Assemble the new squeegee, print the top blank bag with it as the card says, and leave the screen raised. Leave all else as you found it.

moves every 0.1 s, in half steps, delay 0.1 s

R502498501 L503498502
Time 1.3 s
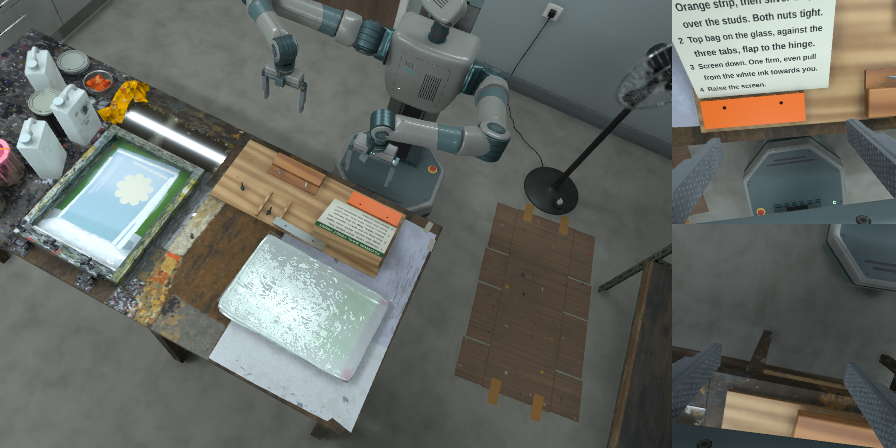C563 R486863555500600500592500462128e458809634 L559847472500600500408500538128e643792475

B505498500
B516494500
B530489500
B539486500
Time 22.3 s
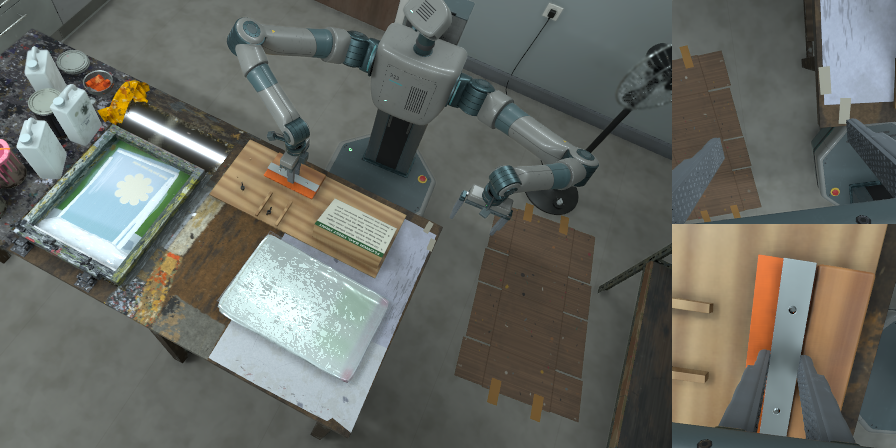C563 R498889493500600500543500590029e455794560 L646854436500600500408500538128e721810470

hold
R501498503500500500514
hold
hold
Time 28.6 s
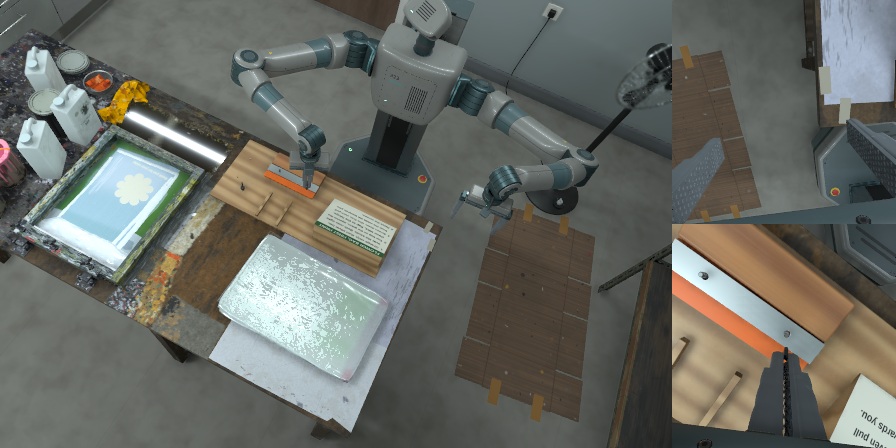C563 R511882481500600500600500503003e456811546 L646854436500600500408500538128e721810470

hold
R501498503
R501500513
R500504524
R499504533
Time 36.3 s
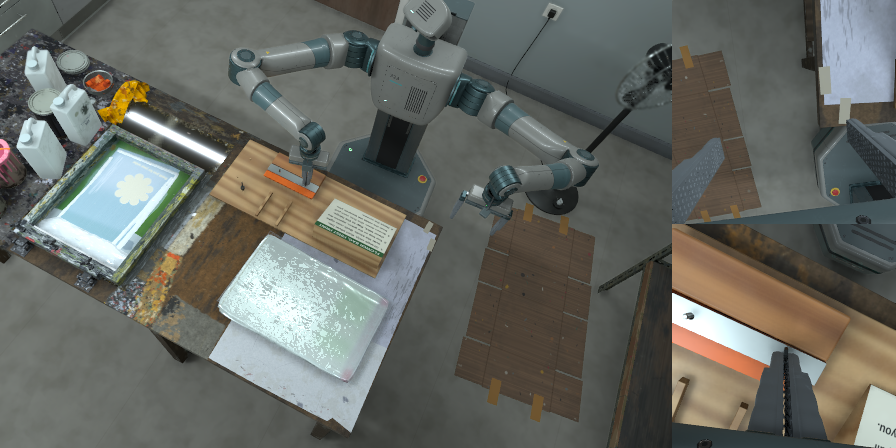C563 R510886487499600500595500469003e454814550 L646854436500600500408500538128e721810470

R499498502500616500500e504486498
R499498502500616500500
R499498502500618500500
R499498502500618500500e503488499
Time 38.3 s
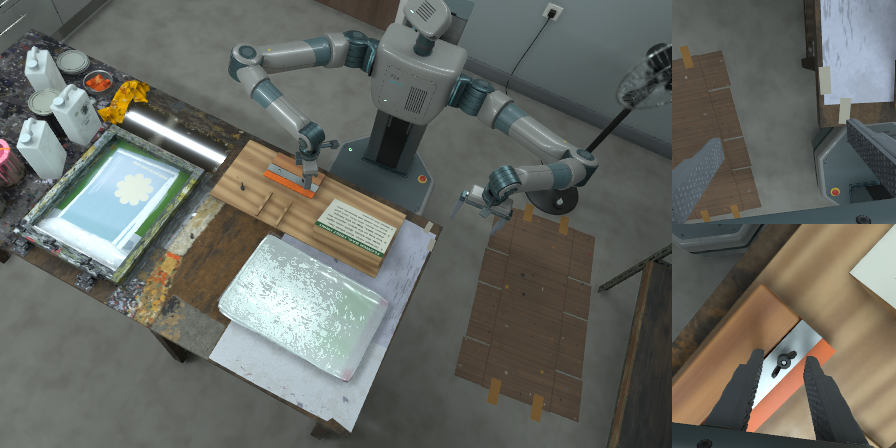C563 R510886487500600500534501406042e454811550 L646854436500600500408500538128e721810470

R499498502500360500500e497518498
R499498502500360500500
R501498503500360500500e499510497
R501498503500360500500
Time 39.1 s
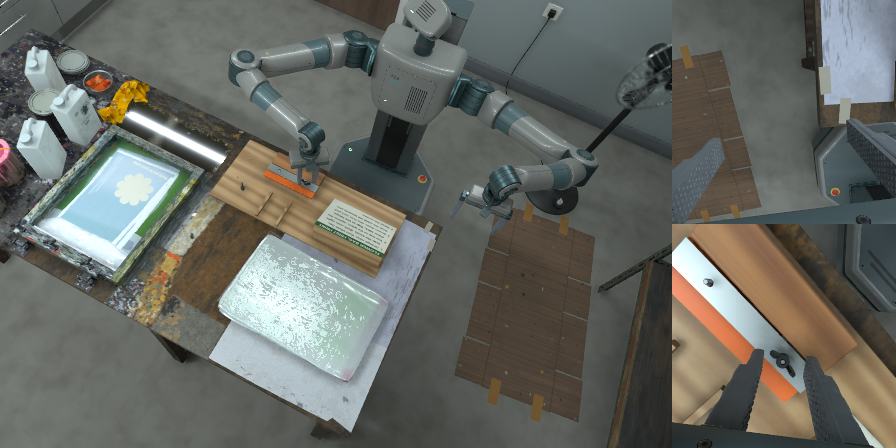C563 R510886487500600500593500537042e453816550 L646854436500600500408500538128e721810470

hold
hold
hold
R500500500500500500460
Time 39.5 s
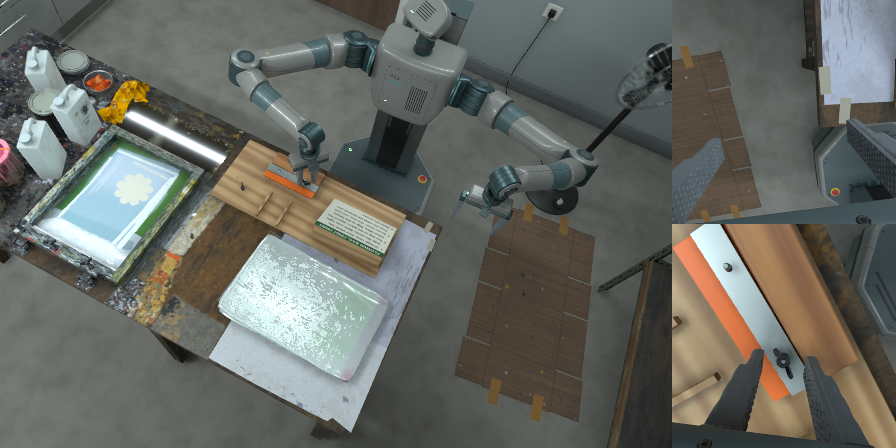C563 R510886487500600500590500543042e453816550 L646854436500600500408500538128e721810470

R500500500500500500460
R501500503500500500475
hold
R501500503498508499500
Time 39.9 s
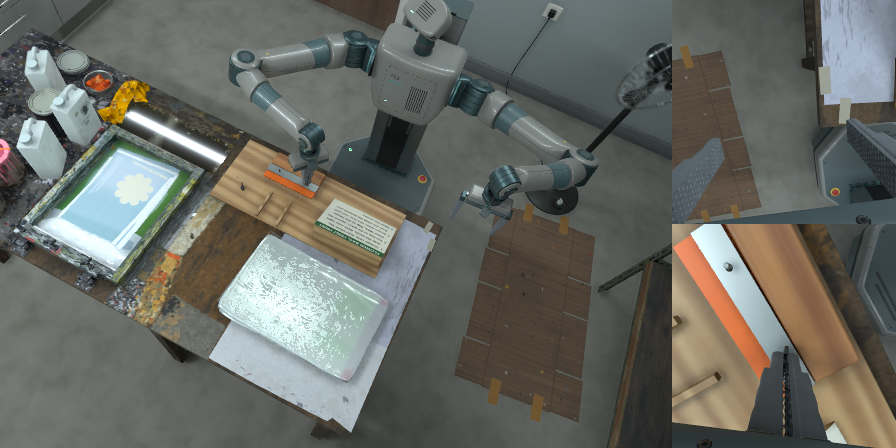C563 R510886487500600500590500543003e453816550 L646854436500600500408500538128e721810470

R501500503500546500500
R501500503500592500500
R501500503500624500500e504488498
R501500503500636500500
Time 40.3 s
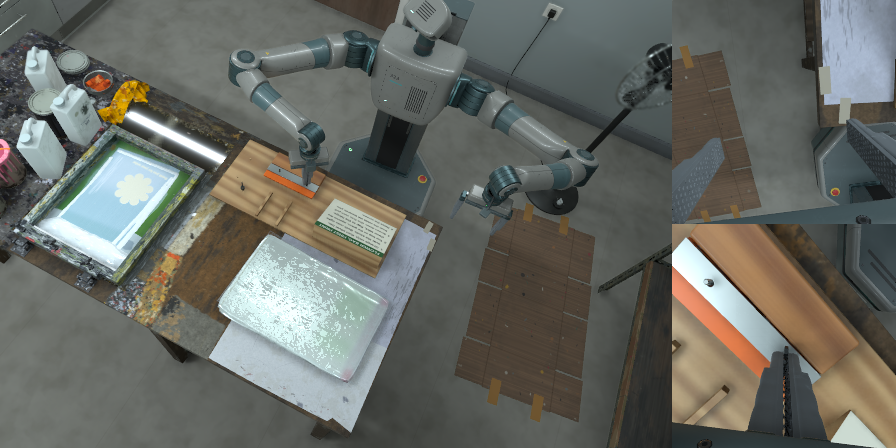C563 R510886487500600500600500502003e453815550 L646854436500600500408500538128e721810470

R501500503500640500500
R501500503500640500500
R501498503500640500500e505486496
R501498503500640500500
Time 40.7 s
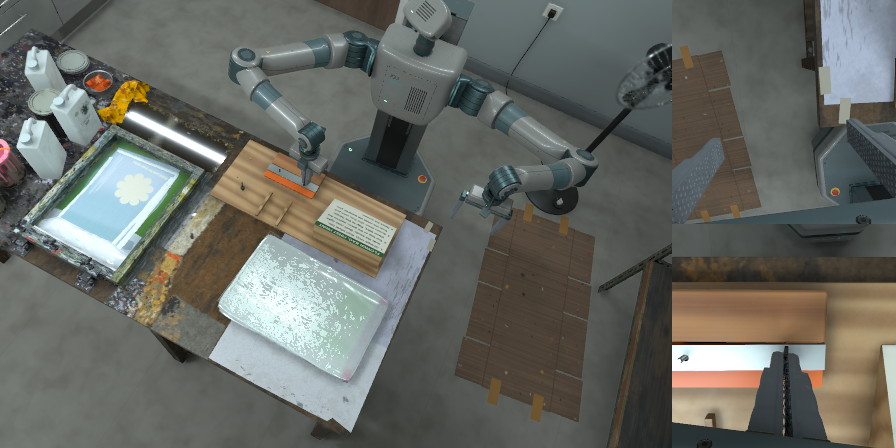C563 R510886487500600500569500428003e454813550 L646854436500600500408500538128e721810470

R501498503499640502500
R501498503499640502500e504486498
R501498503500640500500
R501498503500634500500
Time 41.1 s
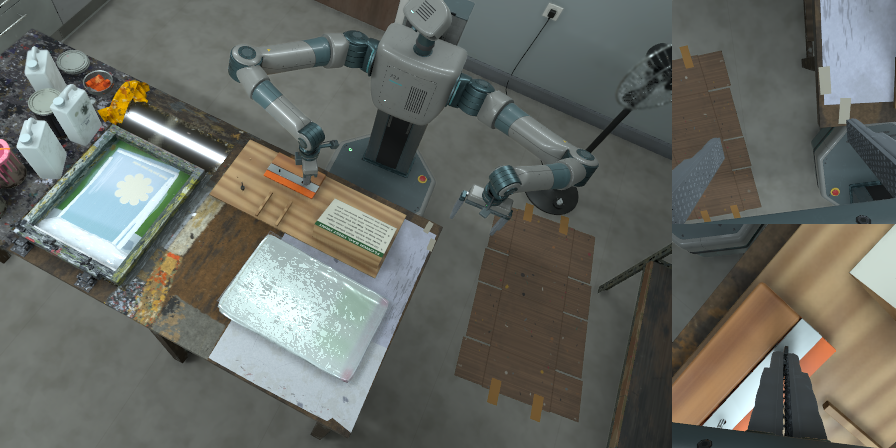C563 R510886487500600500493500400003e454810551 L646854436500600500408500538128e721810470

R501498503500594500500
R501498503500550500539
hold
hold
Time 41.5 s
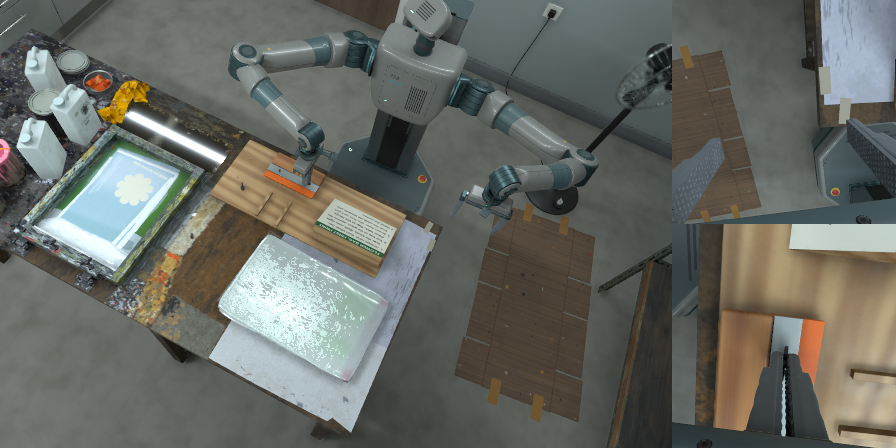C563 R510886487500600500453500412035e454810551 L646854436500600500408500538128e721810470

hold
hold
hold
R499500502499454502500e503500495
R499500502499408502500
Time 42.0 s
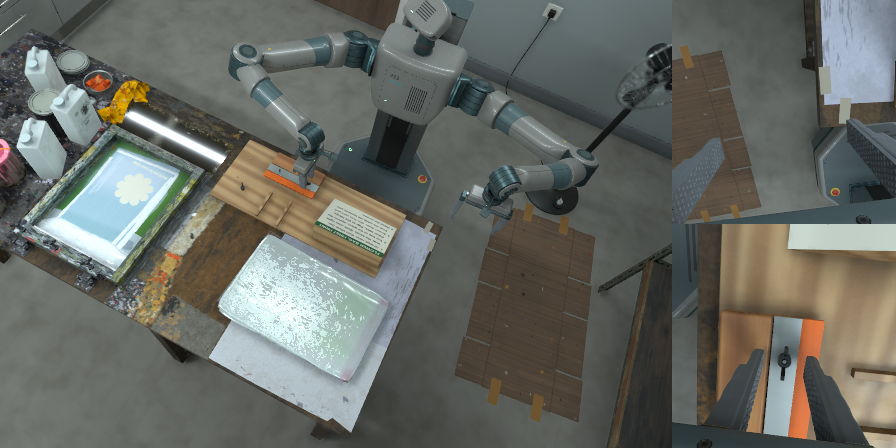C563 R510886487500600500458500409042e454810551 L646854436500600500408500538128e721810470

R500498500500372500500
R500498500500362500500e498516496
R499498502500360500500
R499498502500360500500e499508497
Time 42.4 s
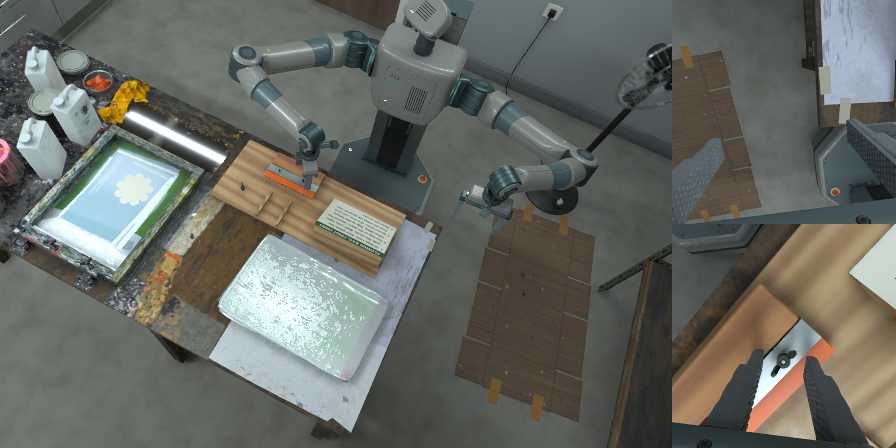C563 R510886487500600500534500406042e454812550 L646854436500600500408500538128e721810470

R501498503500360500500
R501500503500360500500
R501500503500360500500
R501498503500360500500e501512496
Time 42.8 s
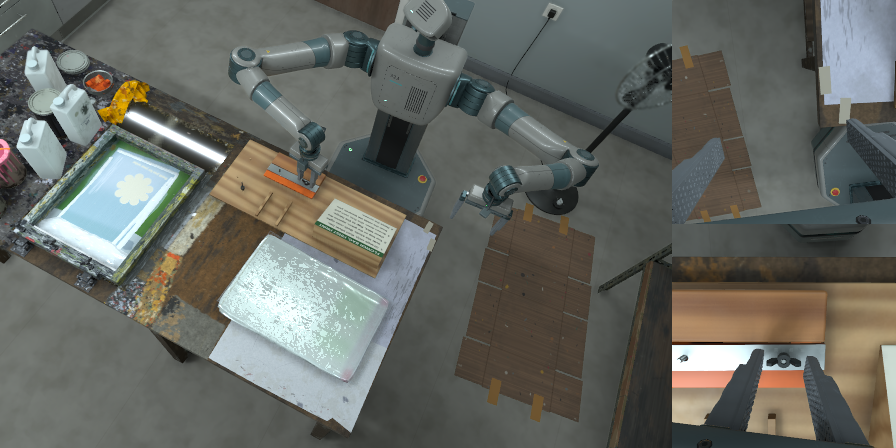C563 R510886487500600500593500462042e453814550 L646854436500600500408500538128e721810470

R499498502500360500500
R499498502500368500500
R501498503500406500500
R501498503499450502500
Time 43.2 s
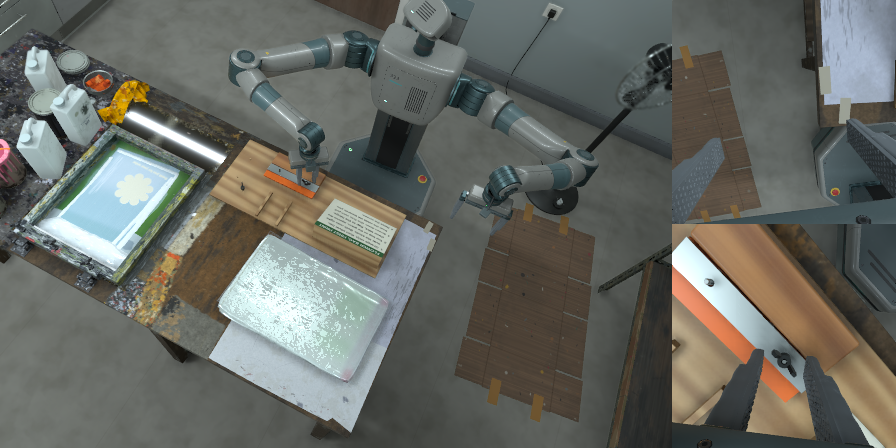C563 R510886487500600500593500536042e453816550 L646854436500600500408500538128e721810470

hold
hold
R499498502500500500500
R499500502500500500460
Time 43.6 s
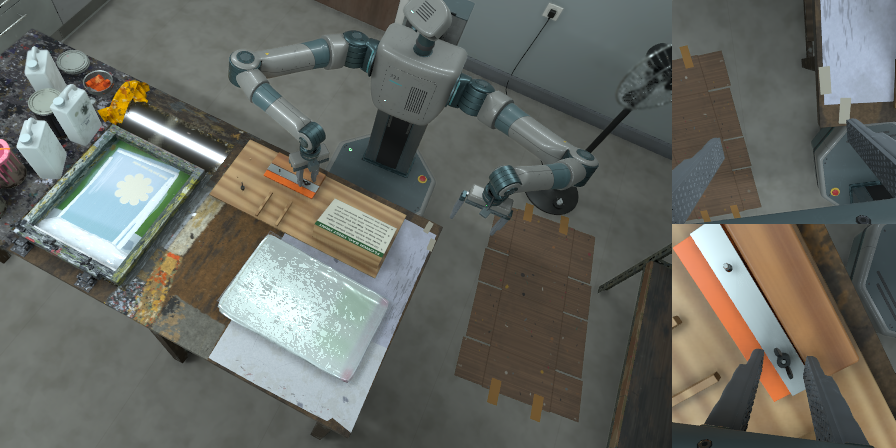C563 R510886487500600500590501543042e453816550 L646854436500600500408500538128e721810470

R499500502500500500460
R499500502500500500472
hold
R501500503500508500500
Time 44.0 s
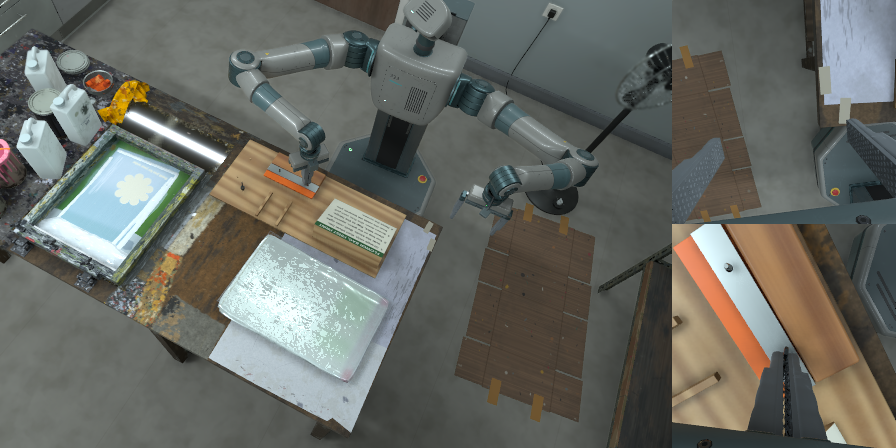C563 R510886487500600500590500543003e453817550 L646854436500600500408500538128e721810470

R501500503500548500500e501494498
R501500503500592500500
R501500503500624500500e505484496
R499500502500636500500
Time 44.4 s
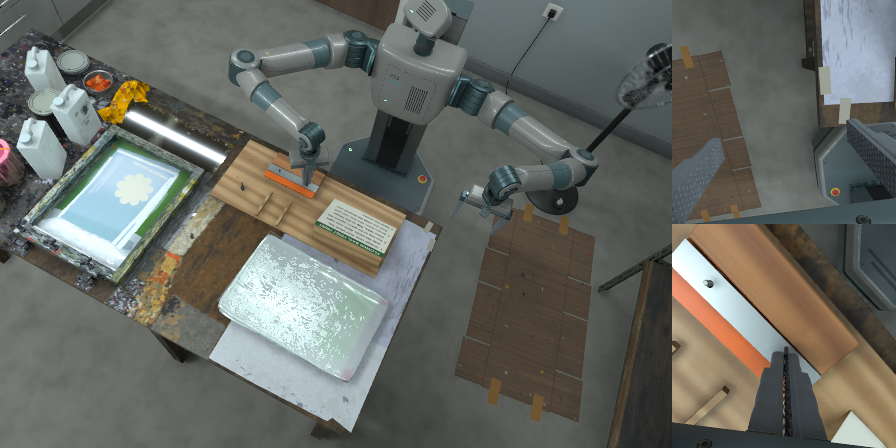C563 R510886487500600500600500502003e453815550 L646854436500600500408500538128e721810470

R499500502500638500500
R499500502500640500500
R499500502500640500500e503486499
R499500502500640500500
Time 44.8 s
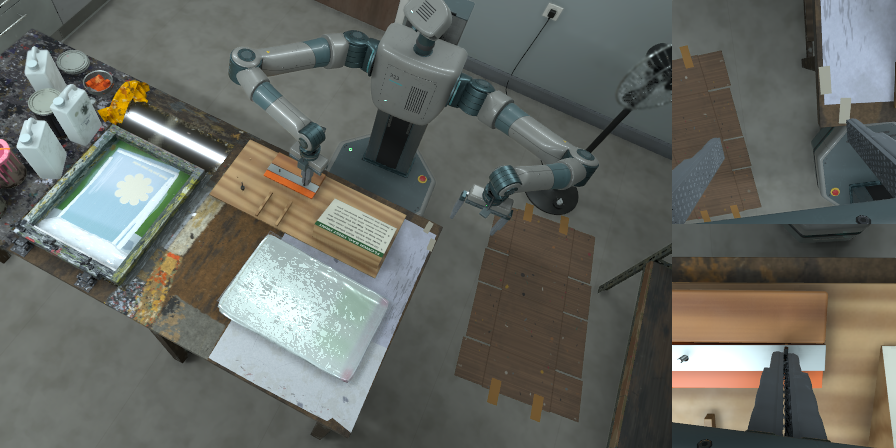C563 R510886487500600500569500428003e454813550 L646854436500600500408500538128e721810470

R499498502500640500500
R499498502500640500500
R501498503500640500500e503488499
R501498503499634502500
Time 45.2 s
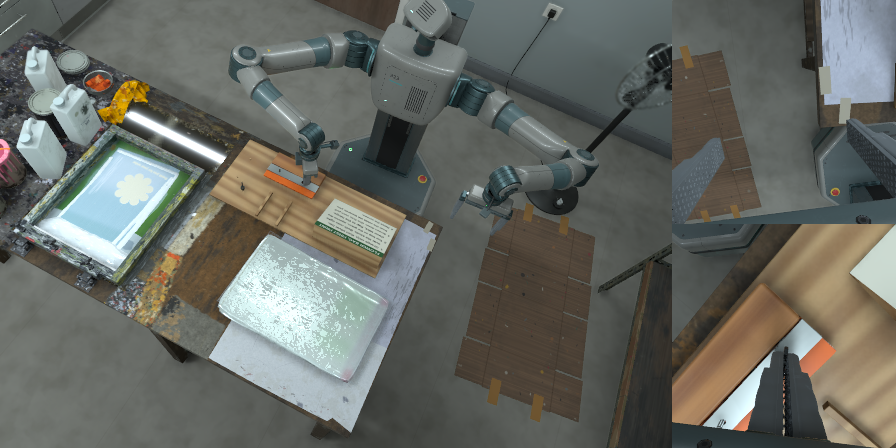C563 R510886487500600501493501400003e454811550 L646854436500600500408500538128e721810470

R501498503499594502500
R501498503500550500539
hold
hold
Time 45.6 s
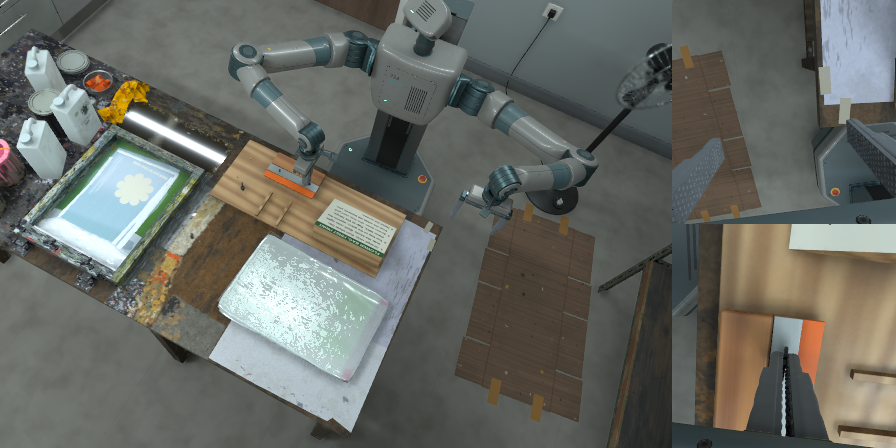C563 R510886487500600501453501412035e454810551 L646854436500600500408500538128e721810470

hold
R499500502499492502500
R499500502499454502500e503500495
R499498502500410500500
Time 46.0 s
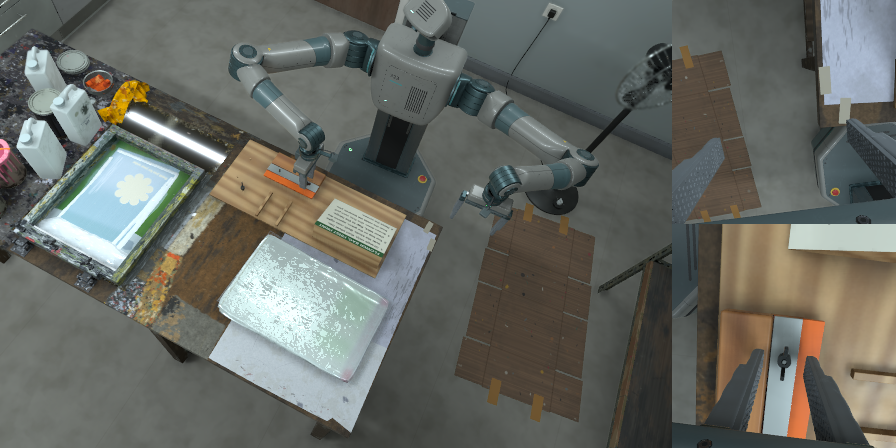C563 R510886487500600500459500409042e454810550 L646854436500600500408500538128e721810470

R499498502500376500500
R499498502500364500500e497516498
R501500503500360500500
R501498503500360500500
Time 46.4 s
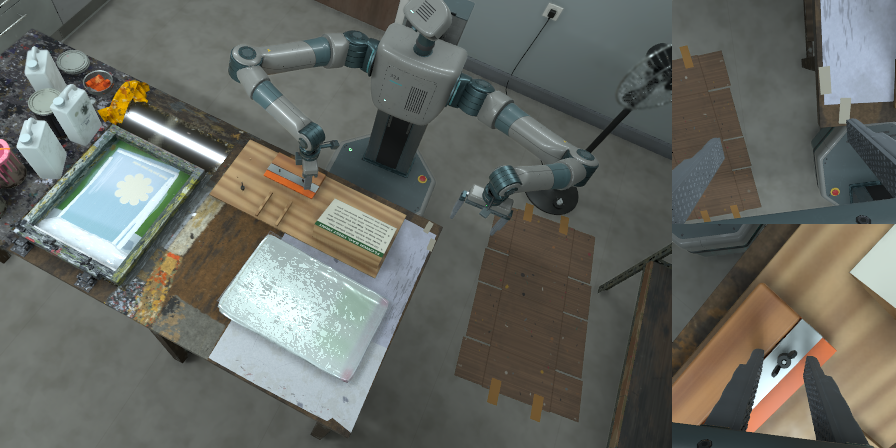C563 R510886487500600500534500406042e454812550 L646854436500600500408500538128e721810470

R501498503500360500500e501512496
R499498502500360500500
R499498502500360500500
R499498502500360500500e501512496
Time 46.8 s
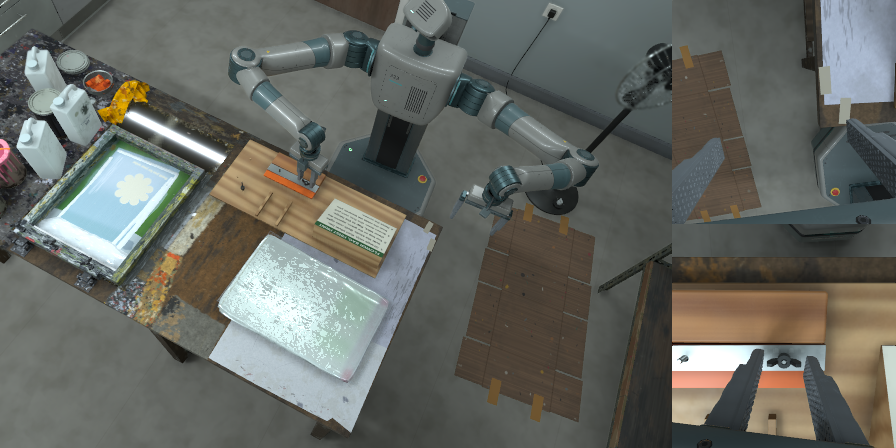C563 R510886487500600500592500462042e453814550 L646854436500600500408500538128e721810470

R501500503500360500500
R502498501500366500500
R501500503500406500500
R499498502500450500500
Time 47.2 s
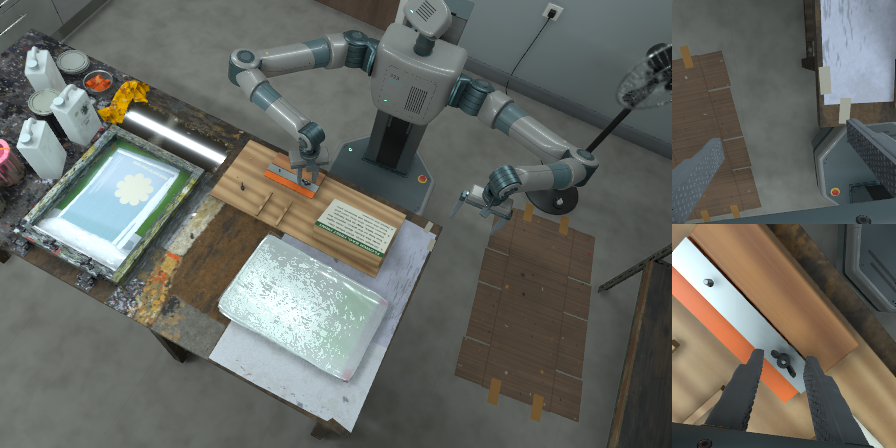C563 R510886487500600500593500537042e453816550 L646854436500600500408500538128e721810470

R499498502
hold
hold
R501500503500502500460
R499500502500500500460
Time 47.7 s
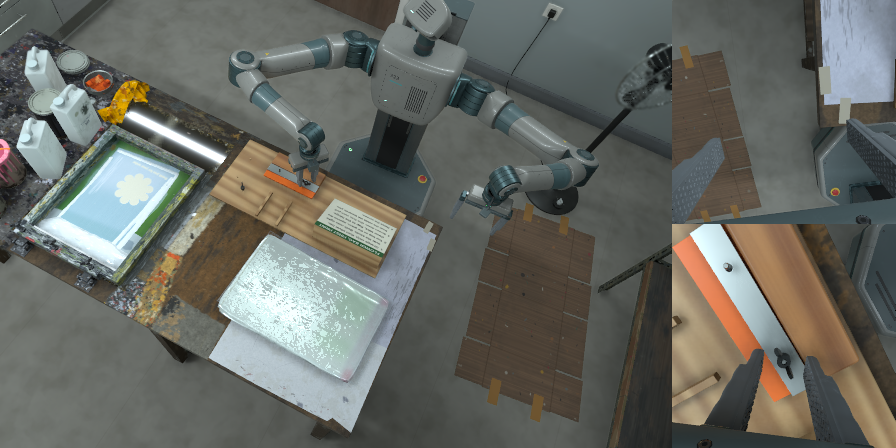C563 R510886487500600500590500543042e453817550 L646854436500600500408500538128e721810470

R499500502500500500466
hold
hold
hold
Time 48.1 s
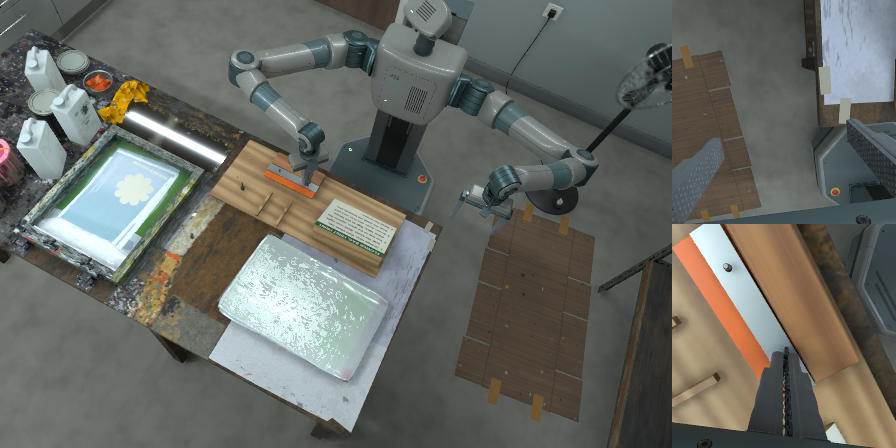C563 R510886487500600500590500543003e453817550 L646854436500600500408500538128e721810470

hold
hold
R499498502499546502500e501494498
R499498502499594502500
R499498502499628502500e504486498
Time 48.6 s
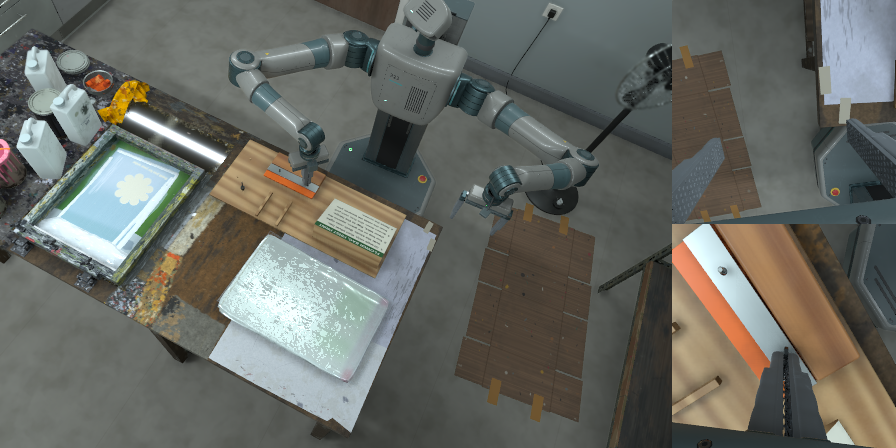C563 R510886487500600500598500522003e453816550 L646854436500600500408500538128e721810470

R499498502500638500500
R499498502500640500500e503486499
R499498502500640500500
R501498503500640500500e504484498
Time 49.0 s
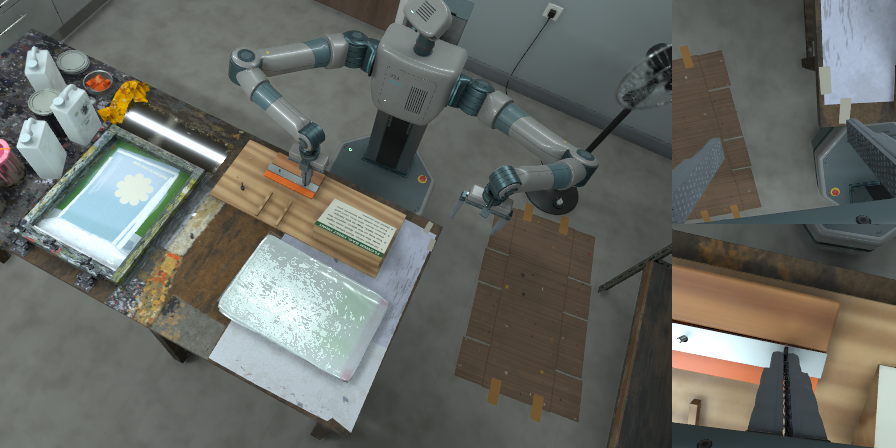C563 R510886487500600500582500443003e454814550 L646854436500600500408500538128e721810470

R501498503500640500500
R501498503500640500500
R501498503500640500500e503488499
R501498503500640500500
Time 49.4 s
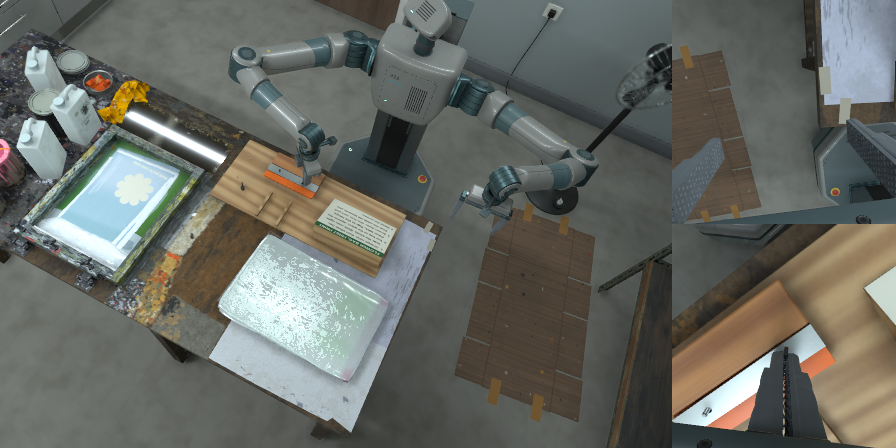C563 R510887487500600500514500401003e454811550 L646854436500600500408500538128e721810470

R501498503500632500500
R501498503500594500500
R501498503500550500539
hold
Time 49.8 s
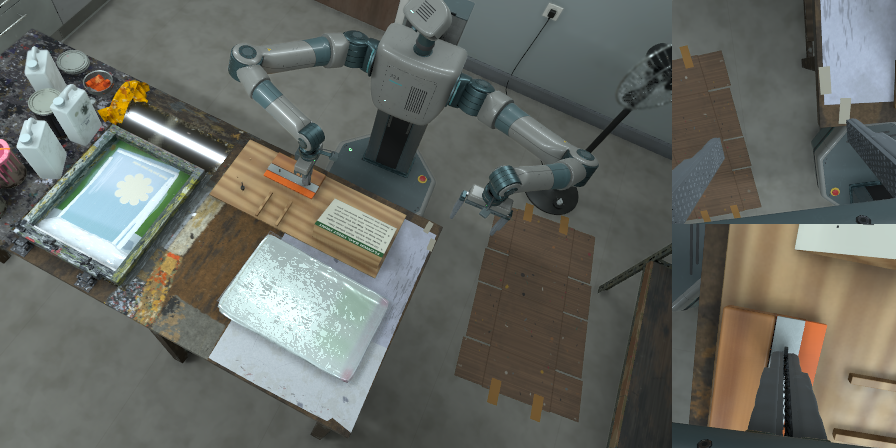C563 R510887487500600500454500411017e454810550 L646854436500600500408500538128e721810470

hold
hold
R499498502500492500500e501496498
R499498502500454500500e502500497
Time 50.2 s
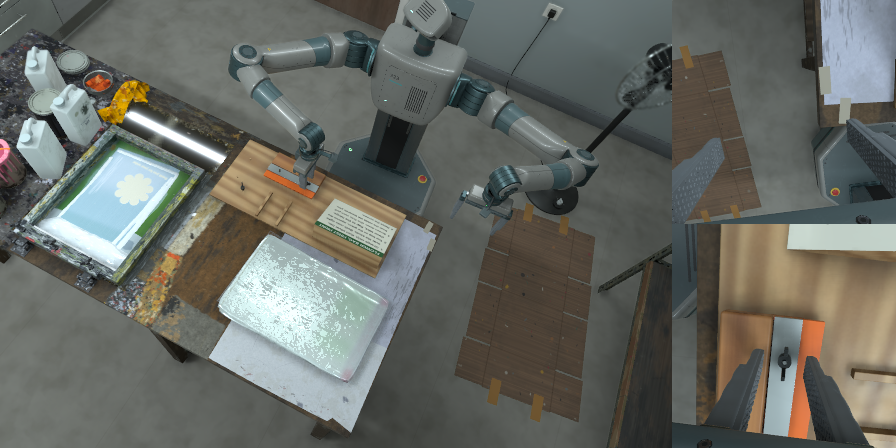C563 R510886487500600500454501411042e454810550 L646854436500600500408500538128e721810470

R499498502500408500500
R501500503500376500500
R501500503500364500500e498516496
R499500502500360500500
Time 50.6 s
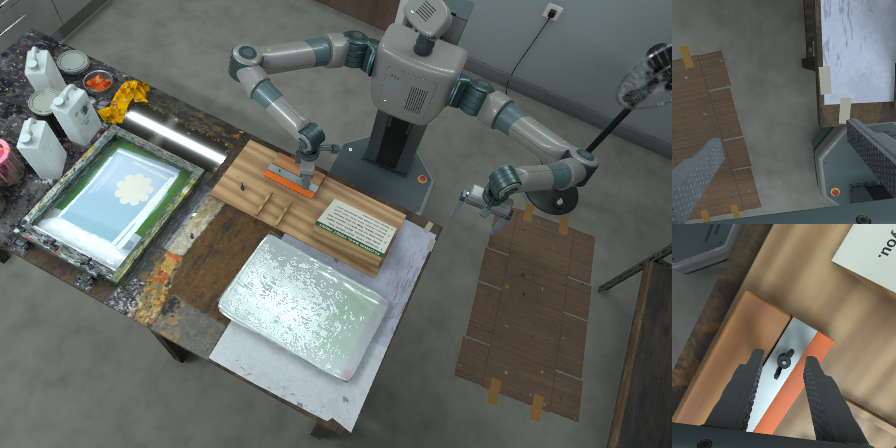C563 R510887487500600501514501401042e454812550 L646854436500600500408500538128e721810470

R499498502500360500500
R499498502500360500500e499510497
R501498503500360500500
R501498503500360500500
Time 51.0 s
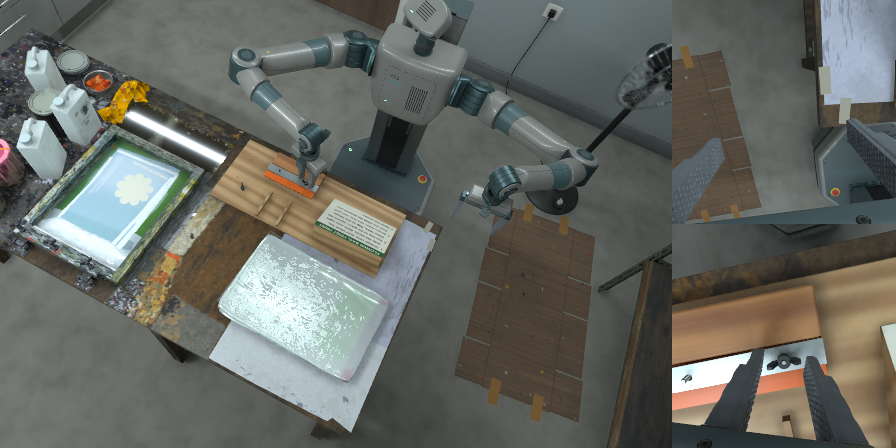C563 R510887487500600500583500444042e454813550 L646854436500600500408500538128e721810470

R501498503500360500500
R499498502500360500500e499510497
R499498502500368500500
R499498502500406500500
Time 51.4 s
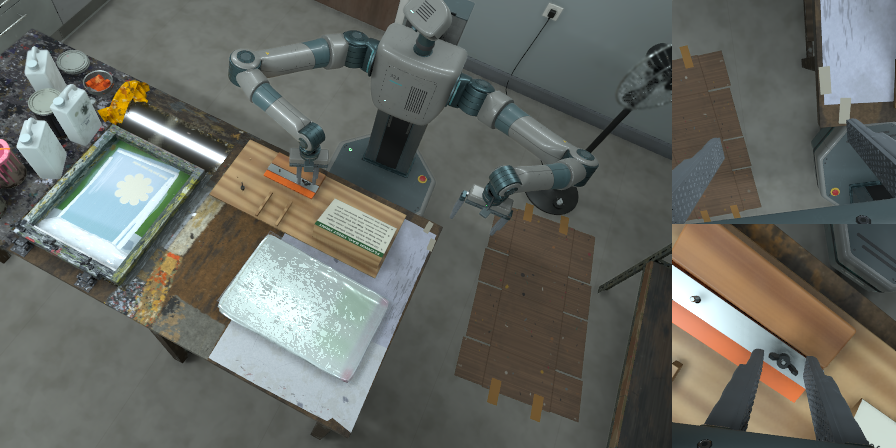C563 R510886487500600500597500523042e453816550 L646854436500600500408500538128e721810470

R501500503500450500500
hold
hold
hold
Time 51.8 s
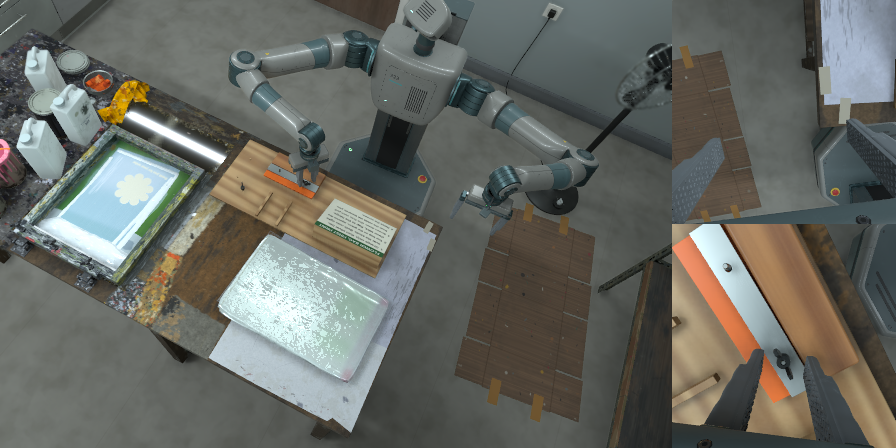C563 R510887487500600500590500544042e453816550 L646854436500600500408500538128e721810470

R499498502498502499460
R499498502498500499460
R499498502500500500460
hold
R502498501500508500500
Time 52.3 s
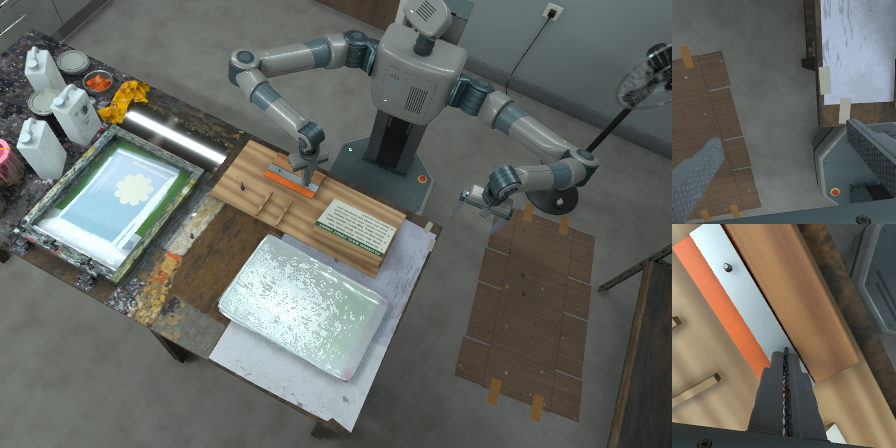C563 R510887487500600500590500543003e453816550 L646854436500600500408500538128e721810470

R502498501500546500500
R501498503500592500500e501494498
R501498503500624500500
R501498503500636500500e504486498
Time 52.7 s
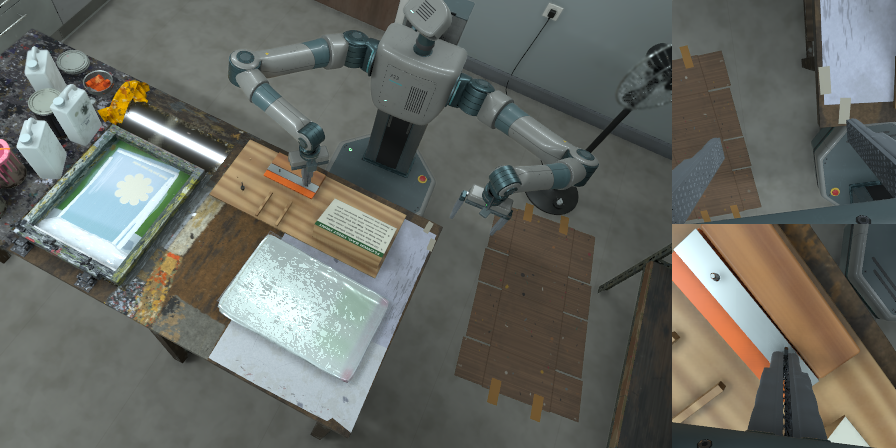C563 R510887487500600500599500512003e453816550 L646854436500600500408500538128e721810470

R499498502500640500500
R499498502500640500500
R499498502500640500500e505486496
R499498502500640500500
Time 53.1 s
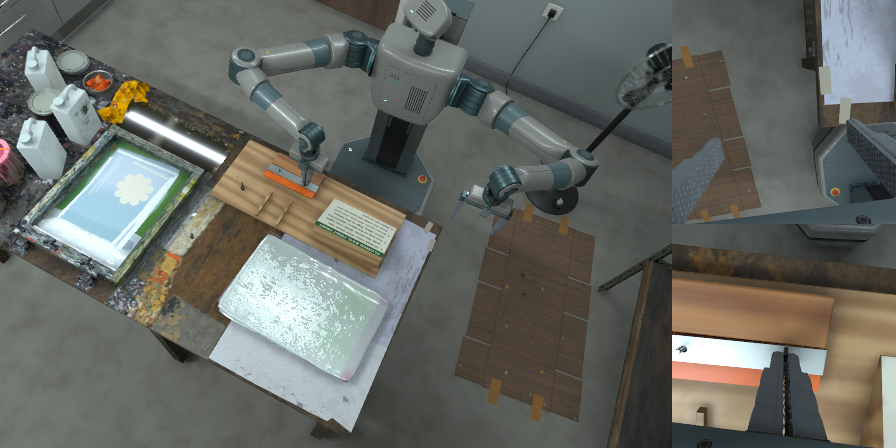C563 R510887487500600500576500435003e454813550 L646854436500600500408500538128e721810470

R499498502500640500500
R501498503500640500500e504486498
R501498503500640500500
R501498503500634500500
